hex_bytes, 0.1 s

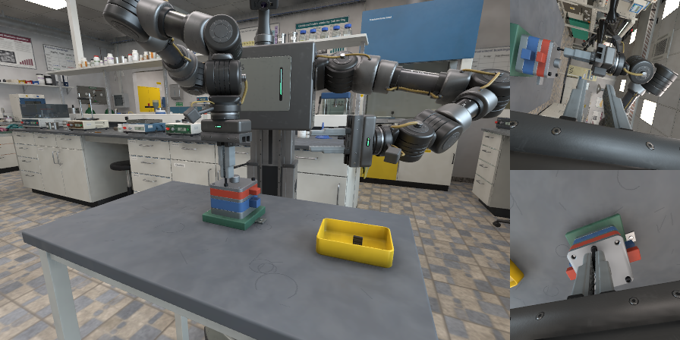R -66 142 582, 0 100 0, -84 0 55, 4. L 133 68 570, -100 0 2, 0 -100 0, 24. Camera 267, 0 23 97, 100 0 0

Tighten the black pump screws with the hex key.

8067FB8078057F48F2FFF800800800800800800C71
